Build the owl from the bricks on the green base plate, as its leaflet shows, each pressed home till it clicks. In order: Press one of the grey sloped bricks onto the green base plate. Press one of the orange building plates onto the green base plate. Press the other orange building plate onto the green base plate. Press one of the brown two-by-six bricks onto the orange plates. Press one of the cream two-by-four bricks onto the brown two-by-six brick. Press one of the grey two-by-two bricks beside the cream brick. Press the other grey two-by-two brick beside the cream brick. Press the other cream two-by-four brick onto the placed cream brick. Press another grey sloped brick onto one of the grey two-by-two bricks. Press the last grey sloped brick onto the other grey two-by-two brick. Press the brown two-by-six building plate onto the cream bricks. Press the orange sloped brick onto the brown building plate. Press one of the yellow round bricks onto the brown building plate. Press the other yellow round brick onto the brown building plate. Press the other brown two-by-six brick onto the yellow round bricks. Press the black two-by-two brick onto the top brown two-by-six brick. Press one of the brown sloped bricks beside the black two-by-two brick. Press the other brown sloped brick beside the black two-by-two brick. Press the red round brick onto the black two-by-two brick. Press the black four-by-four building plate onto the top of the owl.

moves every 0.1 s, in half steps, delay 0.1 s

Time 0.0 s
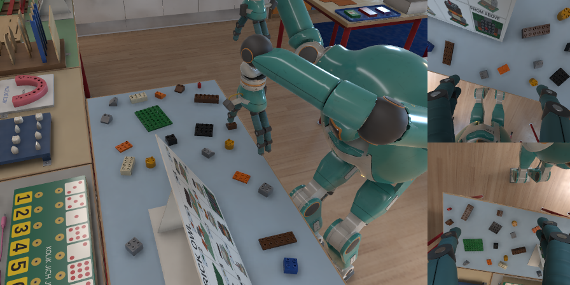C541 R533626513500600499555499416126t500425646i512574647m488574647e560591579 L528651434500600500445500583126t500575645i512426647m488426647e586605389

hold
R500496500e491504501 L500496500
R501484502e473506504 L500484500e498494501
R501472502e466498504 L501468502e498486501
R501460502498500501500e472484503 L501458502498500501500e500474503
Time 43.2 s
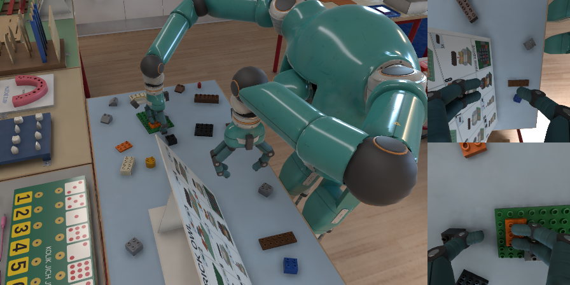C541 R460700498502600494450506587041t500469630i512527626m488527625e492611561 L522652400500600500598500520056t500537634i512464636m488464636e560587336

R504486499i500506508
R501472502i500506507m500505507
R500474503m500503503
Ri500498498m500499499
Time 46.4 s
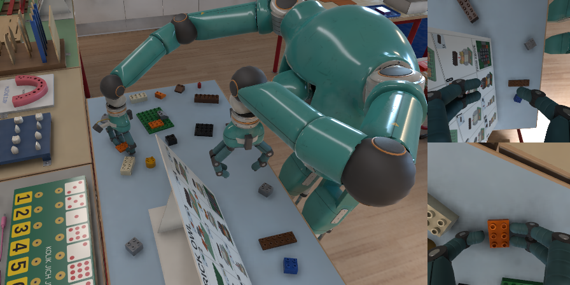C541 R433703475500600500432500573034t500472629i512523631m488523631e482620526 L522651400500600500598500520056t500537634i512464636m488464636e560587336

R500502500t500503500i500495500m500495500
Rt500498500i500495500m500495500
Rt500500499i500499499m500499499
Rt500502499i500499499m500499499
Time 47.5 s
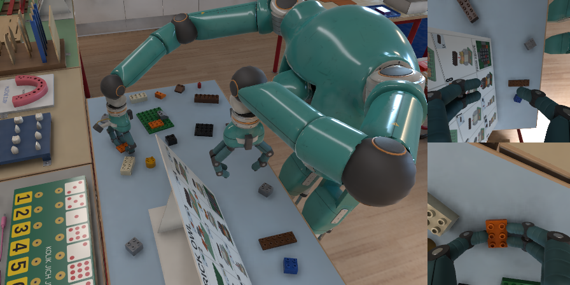C541 R433703476500600500432500573026t500476629i512519631m488519631e482619529 L522652400500600500598500520056t500537634i512464636m488464636e560587336

R519476565500510500500t500504499i500497499m500497499e508470570
R527470586500512500500t500505498i500496499m500496499
R533468602500514500500
R536478609500514497500
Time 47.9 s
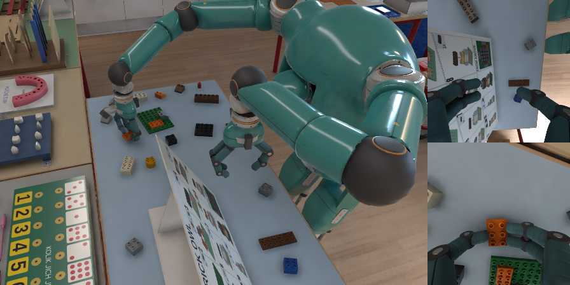C541 R439697492499600500438500578025t500476630i512518631m488518631e486612548 L522651400500600500598500520056t500537634i512464636m488464636e560586336

R532482607499514498500
R528490591499512498500
R522498573502510499500
R515500548502506499500
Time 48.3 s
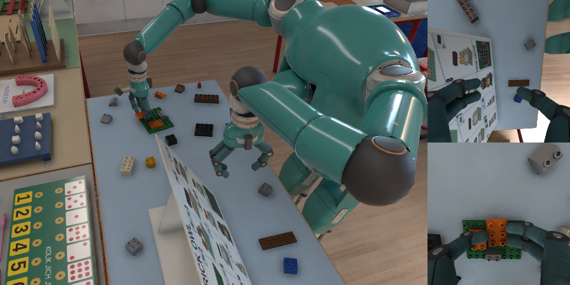C541 R446694514500600499446501584025t500476630i512518631m488518631e495607565 L522651400500600500598500520056t500537634i512464636m488464636e560586336

R508500529
R505500514499502498500
hold
hold
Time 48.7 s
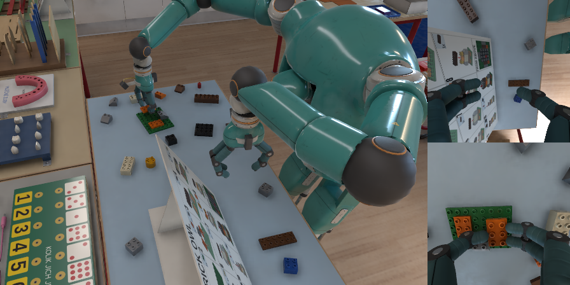C541 R448694520500600499448501585025t500476630i512518631m488518631e497606568 L522652400500600500598500520056t500537634i512464636m488464636e560586336

hold
R500506497503502500500
R500514497
R500518497503502500500e494502492
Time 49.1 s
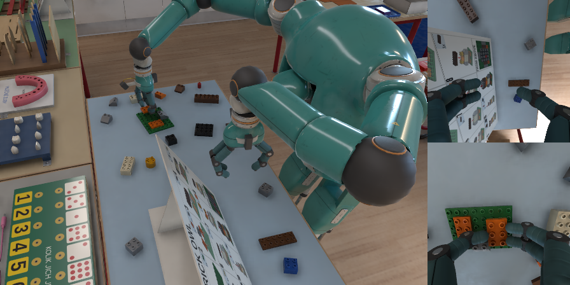C541 R448695519500600500449500586025t500476630i512518631m488518631e496607567 L522651400500600500598500520056t500537634i512464636m488464636e560586336

R500520497
R499514498
R501508502
hold
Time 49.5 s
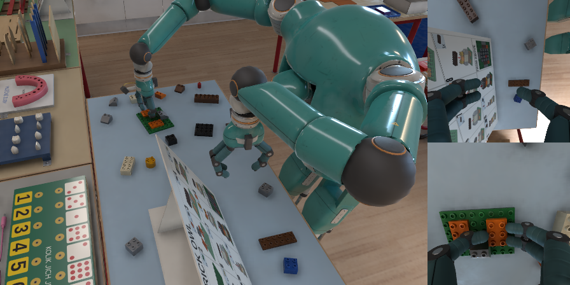C541 R448698519500600501449499586025t500476630i512518631m488518631e495608566 L522652400500600500598500520056t500537634i512464636m488464636e560586336

R502502499
hold
R500500500
hold
R500502500501500502500
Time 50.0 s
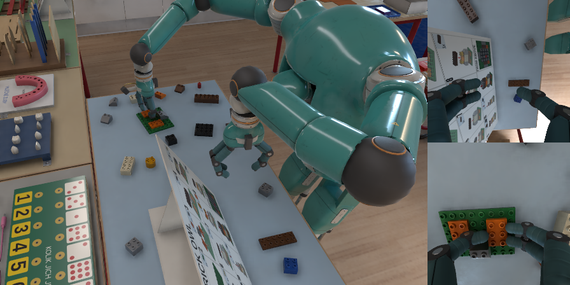C541 R448698519500600501449499586025t500476630i512518631m488518631e495608566 L522651400500600500598500520056t500537634i512464636m488464636e560586336

R502504499501498502500
R503506500
R502506503
R502506503
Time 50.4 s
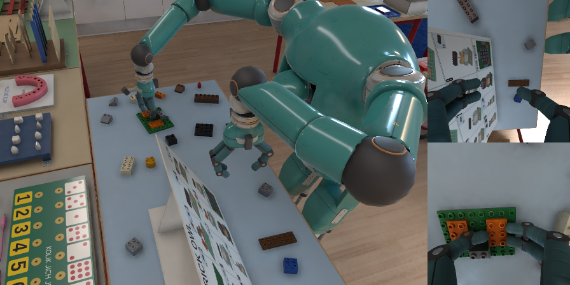C541 R448699519500600501449499586025t500476630i512518631m488518631e496608566 L522652400500600500598500520056t500537634i512464636m488464636e560586336

R503506500
R504510502
R504516502
R503518500
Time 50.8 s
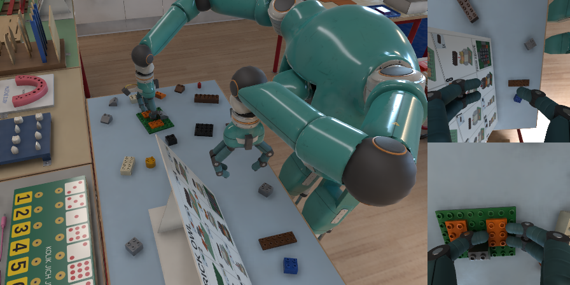C541 R448700519499600501449498586025t500476629i512518631m488518630e496608566 L522651400500600500598500520056t500537634i512464636m488464636e560586336

R503520500
R503520500
hold
hold
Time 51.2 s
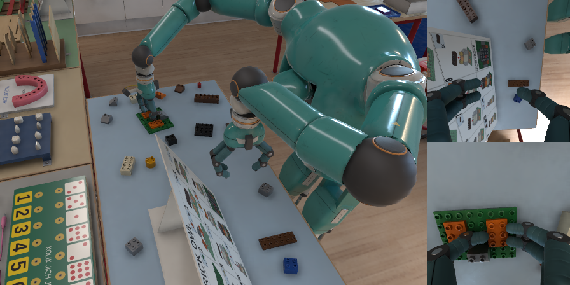C541 R448701519499600501449498586026t500476628i512519630m488519630e496609566 L522652400500600500598500520056t500537634i512464636m488464636e560587336

R501508502t500502500i500498500m500498500
R500500500t500499500i500499500m500499500
R500498500t500498500i500502500m500502500
R500498500t500497500i500503500m500503500
R500496500t500496500i500506500m500506500
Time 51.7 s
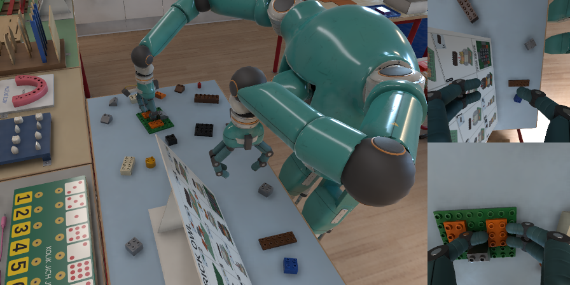C541 R448700519500600501449499586027t500475629i512519630m488519630e496609566 L522652400500600500598500520056t500537634i512464636m488464636e560587336

Rt500494501i500510500m500510500
R500498500t500496501
R500498500
hold
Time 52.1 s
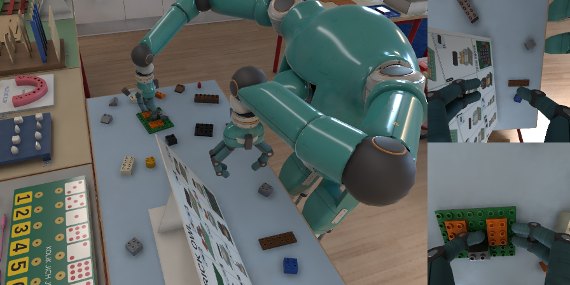C541 R448700519500600501449499586042t500469629i512529631m488529631e496608566 L522651400500600500598500520056t500537634i512464636m488464636e560586336

hold
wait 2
R500492500
R502484499
R506482491497500500500
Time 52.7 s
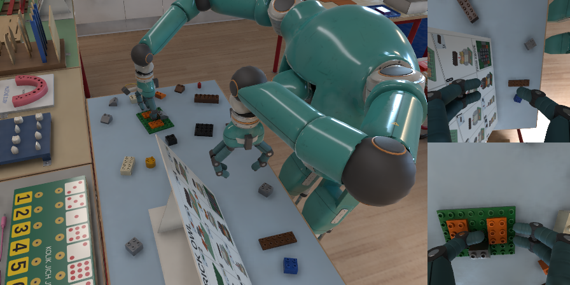C541 R448698519499600501449499586043t500469630i512530631m488530631e496607567 L522651400500600500598500520056t500537634i512464636m488464636e560586336

R510486483493500497500
R513492474491500494500
R517500468490500493500
R514506475491500494500
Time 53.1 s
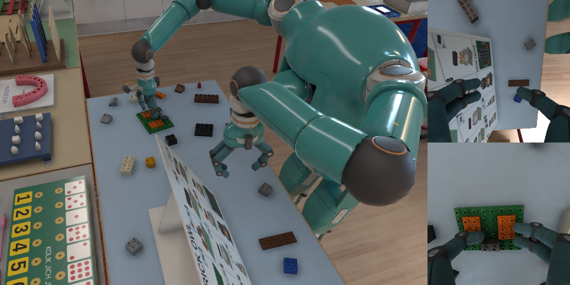C541 R451696514503600495449506586043t500469630i512530631m488530631e496607567 L522651400500600500598500520056t500537634i512464636m488464636e560586336

R510508486493500497500
R505514494
R502522499
R501524502
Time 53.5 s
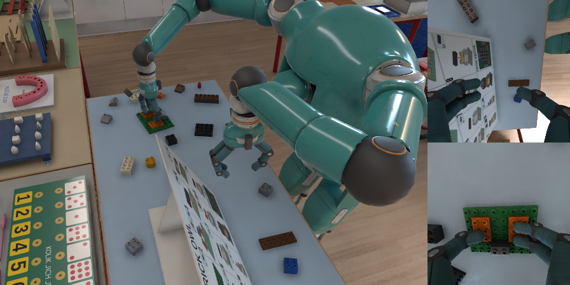C541 R452698512504600492449508586042t500469630i512529629m488529629e496609566 L522651400500600500598500520056t500537634i512464636m488464636e560586336

R501528502
R501530504m500502503
R502530503i500503504
R507528495i500505505m500505505
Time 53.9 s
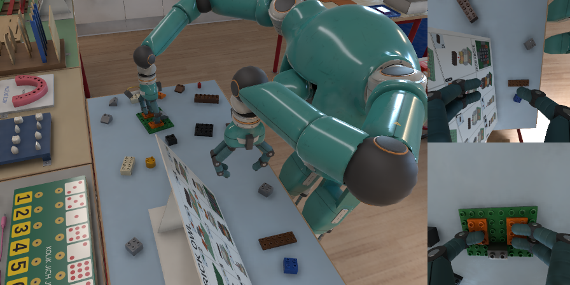C541 R452700512502600493449507586040t500469629i512526627m488526626e496610566 L522652400500600500598500520056t500537634i512464636m488464636e560586336

R510526490i500506506m500506507
R509518491i500506507m500506507
R505506497i500506507m500506508e496496498
R502490499
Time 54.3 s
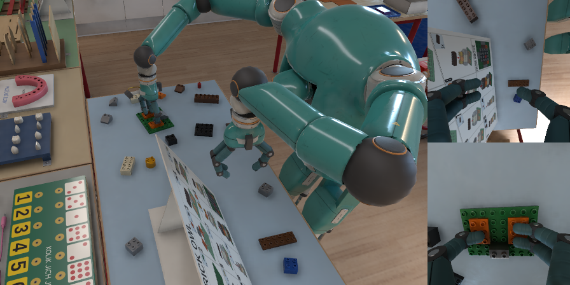C541 R453699511503600494449507586043t500469629i512529630m488529630e495609566 L522652400500600500598500520056t500537634i512464636m488464636e560587336

R500476500i500505505m500505506
R498478504
R500488503499500498500i500498498m500498498
Ri500496497m500496496
